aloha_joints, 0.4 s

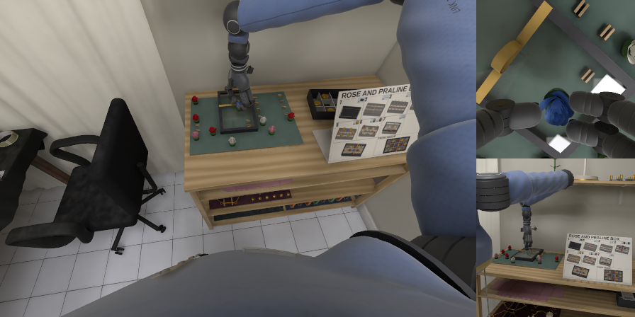R joints 102 22 -117 90 -67 11 -59, 829 -85 102, 0 0 -100, -80 -60 0, 24, tips 0 -25 159, 15 21 160, -15 21 160. Torso joints 706. Base. Head -6 57. Camera 128 -12 718, 54 -5 -84, -10 -99 0
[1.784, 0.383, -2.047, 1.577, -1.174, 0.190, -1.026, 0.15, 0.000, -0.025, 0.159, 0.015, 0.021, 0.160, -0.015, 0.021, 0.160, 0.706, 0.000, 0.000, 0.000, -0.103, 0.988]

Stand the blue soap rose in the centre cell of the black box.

[1.811, 0.519, -2.097, 1.598, -1.160, 0.193, -1.139, 0.06, 0.000, -0.022, 0.157, 0.015, 0.019, 0.159, -0.015, 0.019, 0.159, 0.706, 0.000, 0.000, 0.000, -0.101, 0.988]
